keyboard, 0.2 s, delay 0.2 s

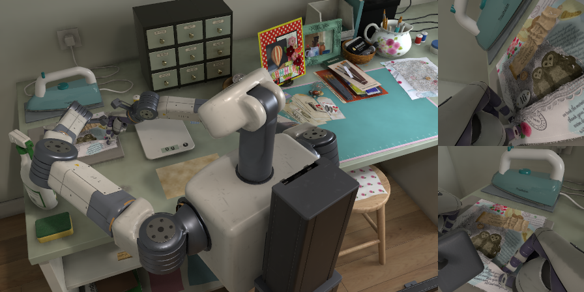R -389 1017 1162, -47 82 -33, -54 3 84, 0, tips 16 34 125, 17 48 125, 6 44 65, -10 42 58, -22 41 52. L -542 1016 1098, -33 91 -25, 56 -3 -83, 0, tips 14 -38 124, 16 -55 125, 7 -45 63, -10 -43 56, -22 -41 51. Base. Camera 1344, 0 67 74, 100 1 0

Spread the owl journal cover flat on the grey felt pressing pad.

R> w1 thumb 0 3 0 index 1 -2 -1 ring 0 1 -1
